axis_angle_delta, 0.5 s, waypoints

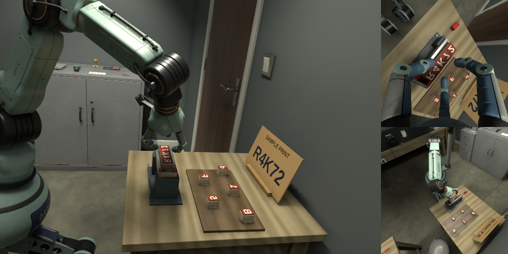R 424 -99 145, 8 52 -85, 92 29 26, 46, tips 0 -31 146, 27 16 146, -27 16 146. Base. Camera 385 -788 458, 14 93 -35, 99 -10 12

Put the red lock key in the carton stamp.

position: -1.8 7.2 0.5; rotation: -0.06 0.03 -1.00 29.7; gripper: 4.8; thumb: 0.0 -0.1 0.0; index: 0.1 0.1 0.0; middle: -0.1 0.0 0.0
base: 0.0 0.0 0.0
